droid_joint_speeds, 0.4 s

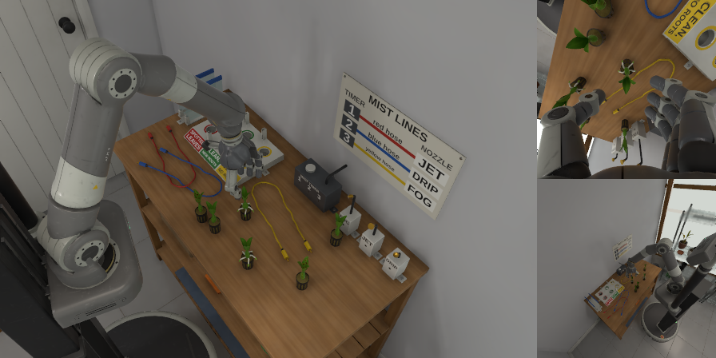R joints -24 24 1 117 -24 43 -23, 517 172 187, 10 -10 -99, 68 73 0, 72, tips 0 -48 176, 30 46 178, 0 46 178, -30 47 178. Torso joints 876. Camera 240 -674 1258, 25 59 -77, 92 -39 0

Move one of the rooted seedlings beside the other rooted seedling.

[-0.05, 0.34, -0.04, 0.04, 0.03, -0.45, 0.27, 0.53, 0.000, 0.000, 0.000, 0.000, 0.000, 0.000, 0.000, 0.000, 0.000, 0.000, 0.000, 0.000, 0.000]
